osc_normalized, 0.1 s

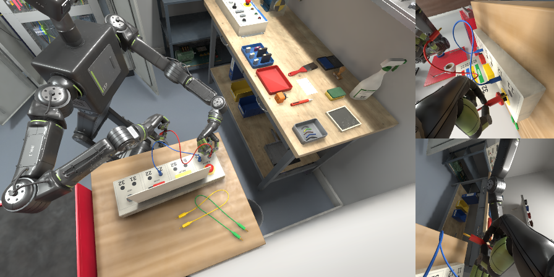R 409 -149 180, 60 23 -76, -23 97 12, 0, tips 17 35 106, 19 54 107, 7 44 67, -10 42 60, -22 40 54. L 600 -165 101, 55 -74 -40, 80 60 -2, 0, tips 18 -36 106, 19 -53 108, 7 -45 63, -10 -43 56, -22 -42 51. Base. Camera 652 -536 894, -9 49 -87, 97 26 4

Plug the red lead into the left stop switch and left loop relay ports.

[0.000, 0.000, 0.000, 0.000, 0.000, 0.000, 1.00, 0.000, 0.000, 0.000, 0.000, 0.000, 0.000, 0.000, 0.000, 0.000, 0.000, 0.000, 0.000, 0.000, 0.000, 0.000, -0.001, 0.004, -0.013, 0.000, 0.000, 0.000, 0.99, 0.000, 0.000, 0.000, 0.000, 0.000, 0.000, 0.000, 0.000, 0.000, 0.000, 0.000, 0.000, 0.000, 0.000, 0.000, 0.000, 0.000, 0.000]
